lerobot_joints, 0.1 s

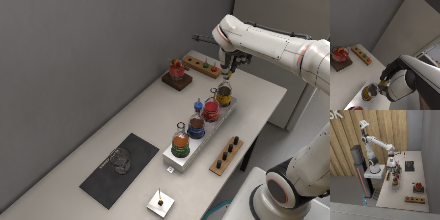R joints 26 -12 119 -56 65 54, 432 -297 231, 0 -3 -100, 16 -99 3, 17, tips 22 49 176, 34 86 177, 8 89 177, -14 60 79, -31 60 72. Torso joints 409. Base. Camera 118 483 916, 42 -52 -74, -79 -61 -3
{"j1.pos": 26.2, "j2.pos": -12.1, "j3.pos": 119.3, "j4.pos": -56.1, "j5.pos": 64.7, "j6.pos": 54.4, "grip.pos": 13, "thumb_x.pos": 22.3, "thumb_y.pos": 49.0, "thumb_z.pos": 175.9, "index_x.pos": 34.2, "index_y.pos": 85.8, "index_z.pos": 177.2, "middle_x.pos": 7.8, "middle_y.pos": 89.2, "middle_z.pos": 177.1, "ring_x.pos": -14.1, "ring_y.pos": 60.5, "ring_z.pos": 79.4, "little_x.pos": -31.1, "little_y.pos": 59.5, "little_z.pos": 72.0, "t1.pos": 408.6, "forward.pos": 0.0, "left.pos": 0.0, "turn_left.pos": 0.0}

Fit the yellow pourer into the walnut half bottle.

{"j1.pos": 26.2, "j2.pos": -12.0, "j3.pos": 119.8, "j4.pos": -56.2, "j5.pos": 64.1, "j6.pos": 55.1, "grip.pos": 1, "thumb_x.pos": 25.3, "thumb_y.pos": 80.3, "thumb_z.pos": 163.8, "index_x.pos": 31.4, "index_y.pos": 71.3, "index_z.pos": 171.4, "middle_x.pos": 8.2, "middle_y.pos": 73.0, "middle_z.pos": 170.5, "ring_x.pos": -14.3, "ring_y.pos": 60.2, "ring_z.pos": 79.6, "little_x.pos": -30.5, "little_y.pos": 59.5, "little_z.pos": 72.0, "t1.pos": 408.8, "forward.pos": 0.0, "left.pos": 0.0, "turn_left.pos": 0.0}
